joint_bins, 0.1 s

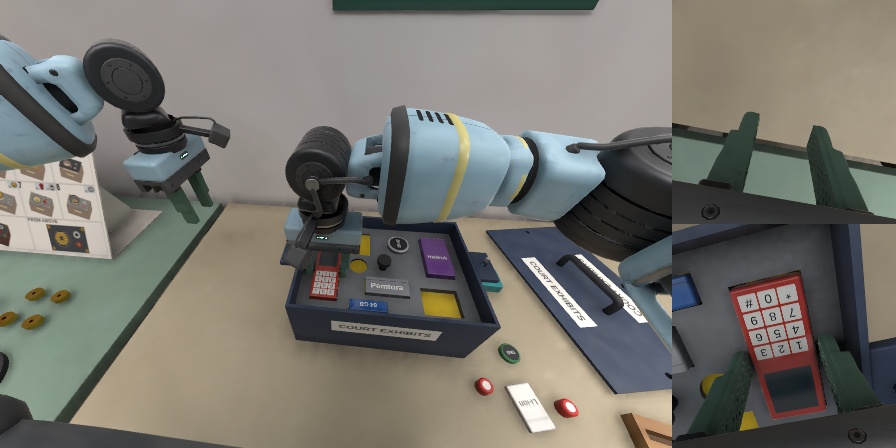R joints 128 6 -93 93 -80 88 -93, 443 49 965, 0 -1 -100, 1 100 -1, 51. L joints 136 54 -93 102 103 -99 138, 498 294 1041, 0 0 -100, -100 1 0, 38. Torso joints 395. Base. Head 6 43. Camera 201 8 1304, 73 7 -68, 10 -100 0

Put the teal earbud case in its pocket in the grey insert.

129 128 129 128 129 129 128 139 128 128 128 128 128 128 128 88 128 128 128 128 128 128
